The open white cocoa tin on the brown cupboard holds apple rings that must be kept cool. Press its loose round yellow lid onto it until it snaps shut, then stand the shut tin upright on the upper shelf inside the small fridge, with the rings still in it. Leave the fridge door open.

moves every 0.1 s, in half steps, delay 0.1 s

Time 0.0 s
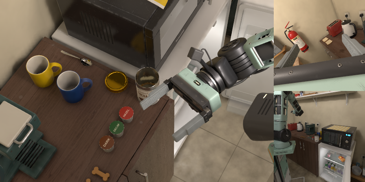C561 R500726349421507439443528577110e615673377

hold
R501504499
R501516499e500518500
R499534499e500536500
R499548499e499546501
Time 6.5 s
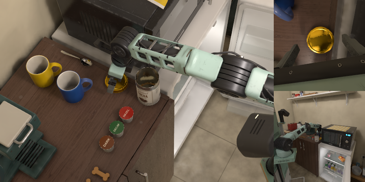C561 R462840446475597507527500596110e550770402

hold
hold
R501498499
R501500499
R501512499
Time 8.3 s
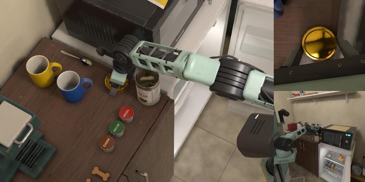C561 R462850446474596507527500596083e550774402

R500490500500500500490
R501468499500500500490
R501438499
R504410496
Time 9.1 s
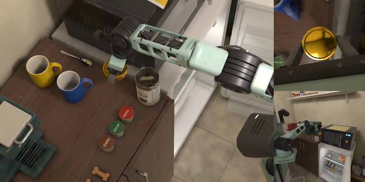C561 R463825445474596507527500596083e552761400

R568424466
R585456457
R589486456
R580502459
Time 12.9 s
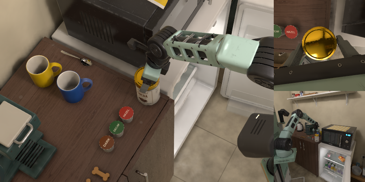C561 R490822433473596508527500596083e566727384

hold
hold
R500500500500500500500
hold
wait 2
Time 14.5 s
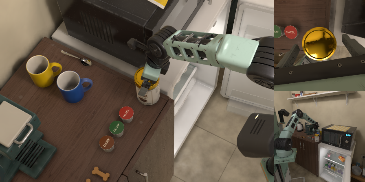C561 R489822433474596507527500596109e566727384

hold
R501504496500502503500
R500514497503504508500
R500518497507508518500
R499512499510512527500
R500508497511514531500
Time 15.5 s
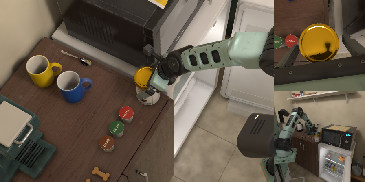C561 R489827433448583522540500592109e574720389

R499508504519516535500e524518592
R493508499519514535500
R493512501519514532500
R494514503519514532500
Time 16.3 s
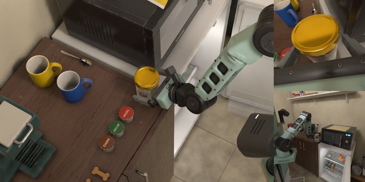C561 R487833434427544552557500582109e572733411

R497506500510506513500e482532507
R499502501506504508500
R500500500504502504500
hold
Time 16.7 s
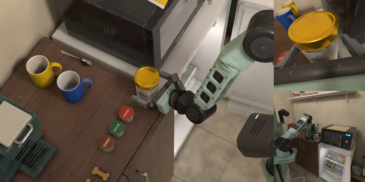C561 R487835435425534557561500579109e568739412

hold
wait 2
R501498499500500500460
R501498499500500500460
R500498500500500500460
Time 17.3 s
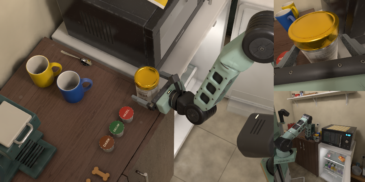C561 R487835435425532558561500579109e567740412

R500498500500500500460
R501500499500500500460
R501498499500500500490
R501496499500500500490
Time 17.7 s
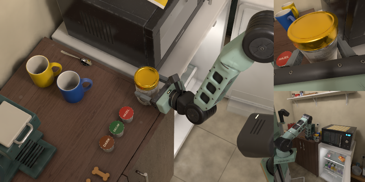C561 R487835435425532558561500579076e568740412

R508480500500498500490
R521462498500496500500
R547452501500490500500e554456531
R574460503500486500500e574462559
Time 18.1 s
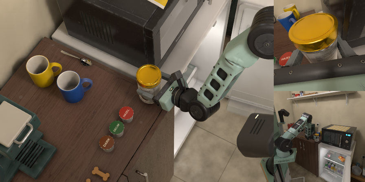C561 R489831435424532557560500580077e570736413

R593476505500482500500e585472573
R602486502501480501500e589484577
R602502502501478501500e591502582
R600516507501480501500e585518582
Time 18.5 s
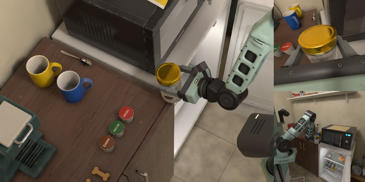C561 R509826436417532546549500587080e586730426

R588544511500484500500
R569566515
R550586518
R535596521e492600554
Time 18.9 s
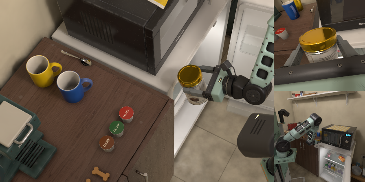C561 R526837439414532539541500591076e599737441

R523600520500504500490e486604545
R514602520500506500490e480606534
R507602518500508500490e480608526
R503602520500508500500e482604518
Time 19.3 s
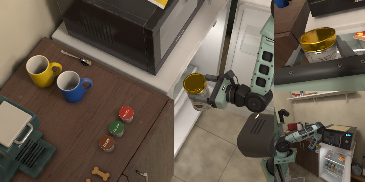C561 R530855443414532540543500590076e596759451

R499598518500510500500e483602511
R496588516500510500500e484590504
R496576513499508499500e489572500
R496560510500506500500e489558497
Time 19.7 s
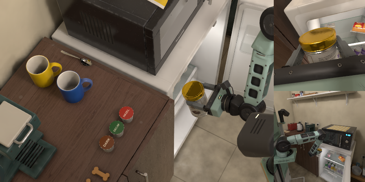C561 R529876447417531546548500587076e593781454

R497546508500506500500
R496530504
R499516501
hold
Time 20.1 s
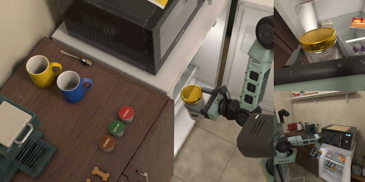C561 R528888450419532549552500586076e591791453

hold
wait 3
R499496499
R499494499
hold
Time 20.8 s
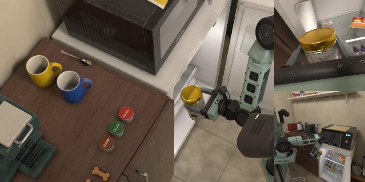C561 R528888450419532549552500586076e591792453

hold
R501498499
hold
R501500499
R500510497e499512499
R500524497e496524499
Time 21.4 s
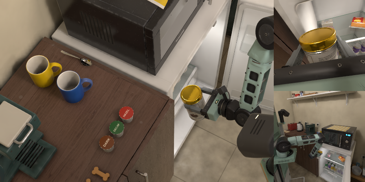C561 R528888450419532549552500586076e591792453

R500538497e500540500
R500546500e501548501
R500552500e500554500
R501550499e499552499
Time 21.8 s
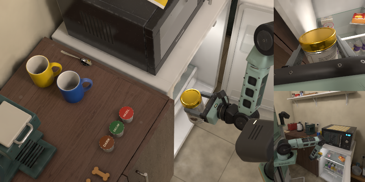C561 R528897450419532549552500586076e591800453

R500542497e500544500
R500536497e500538500
R501534499e500536500
R501532499e500534500
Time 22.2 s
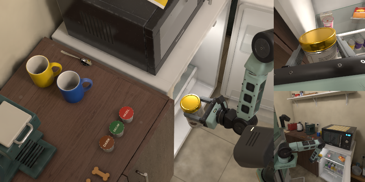C561 R528907450419532549552500586076e591810453

R500530500e501534501
R499534499e501536501
R501536499e500540500
R501542499e500544500
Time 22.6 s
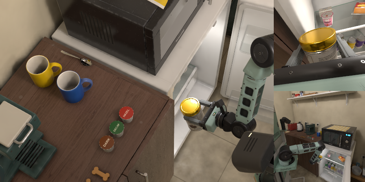C561 R528915450419532549552500586076e591817453

R501538499e500540500
R499530499e501532501
R499514499e501518501
hold
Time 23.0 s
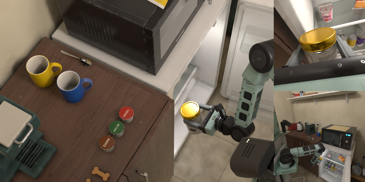C561 R528922450419532549552500586076e591825453

hold
hold
hold
hold
R500488520504502507500
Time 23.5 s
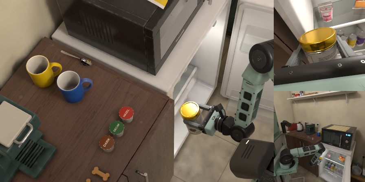C561 R528922450419532549552500586076e591826453

R500476545510502516500e537510520
R496464575514504523500e557518528
R492460593517506525500e548516522
R482460606520512525500e524518510
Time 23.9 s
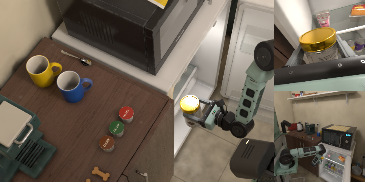C561 R528918458417521552553501585076e597828456

R469468608517518523500e506526500
R452482602511526514500e489530492
R441490599506530506500e472528483
R438496596501526501500e470528482
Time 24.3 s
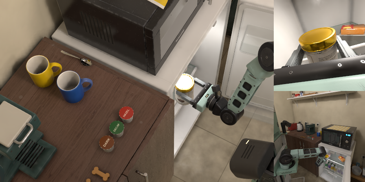C561 R521913481422502563563500578076e599834457

R441498596500518500500e473528482
R449500594500512500500e474524480
R455498585e479526482
R465502575
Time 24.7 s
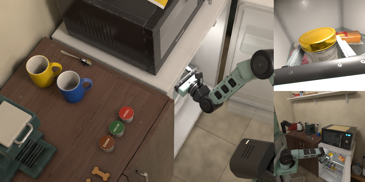C561 R509913501432501573573500568076e594840453

R472506562
R478512548
R482518535
R487522521
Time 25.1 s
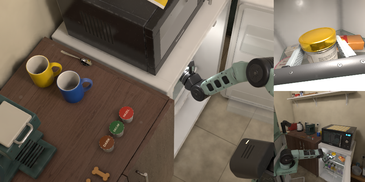C561 R502914515433501574574500567076e591847449

R494520511
R497512503
hold
hold
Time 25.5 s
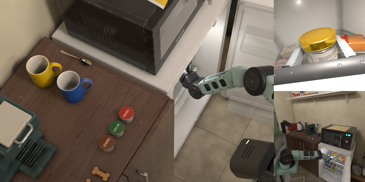C561 R501917519433500574574500567076e589854446

R500498500500500500500
hold
hold
hold
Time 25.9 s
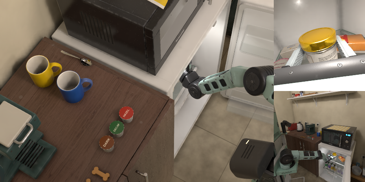C561 R501917519433500574574500567076e589854446

hold
R500498497500500500534
hold
hold
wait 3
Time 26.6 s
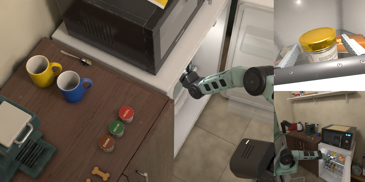C561 R501917519433500574574500567110e589854446

R504500493
R517502477499500499500
R534502460
R551496443499498499500
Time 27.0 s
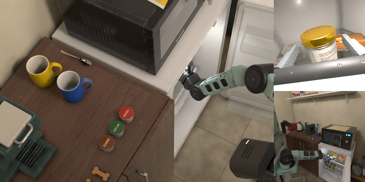C561 R503918516433501574574500567110e590852447

R563490433500496500500
R570486426500494500500
R572486425500492500500e537452528
R572486428500490500500
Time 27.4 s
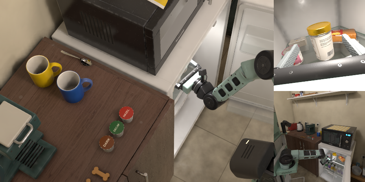C561 R514917504431502572572500569110e598842455

R565486435501490501500
R556488443501490501500
R545490455500492500500
R535492464500492500500
